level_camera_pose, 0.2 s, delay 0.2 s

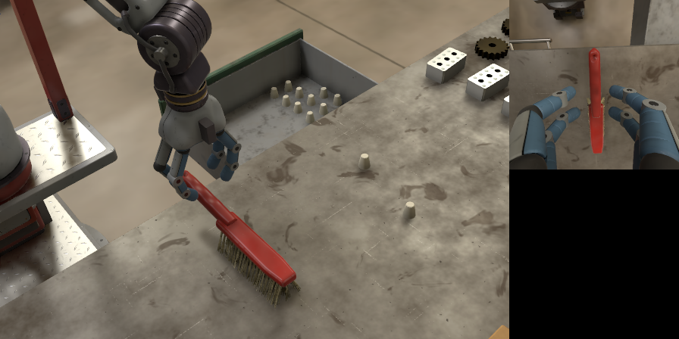R -134 667 691, 0 100 0, 79 0 61, 48, tips 18 -34 146, 18 30 146, -18 30 146, -18 -30 146. Camera 1644, -5 69 72, 100 8 0
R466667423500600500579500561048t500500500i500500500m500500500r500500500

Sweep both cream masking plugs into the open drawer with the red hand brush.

R467667423500600499579500561047t500502500i500497500m500497500r500503500
